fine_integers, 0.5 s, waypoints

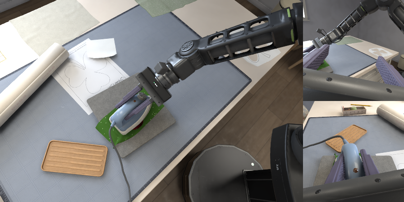R 713 -208 103, 71 52 -48, 67 -71 22, 33. L 389 49 269, 8 -99 -7, -98 -7 -17, 110. Camera 672 -9 637, -7 -41 -91, -99 -5 10
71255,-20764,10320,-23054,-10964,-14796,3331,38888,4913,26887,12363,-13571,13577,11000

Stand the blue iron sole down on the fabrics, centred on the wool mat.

71256,-20765,9320,-23059,-10951,-14783,0,38833,5011,26863,12355,-13573,13588,11000
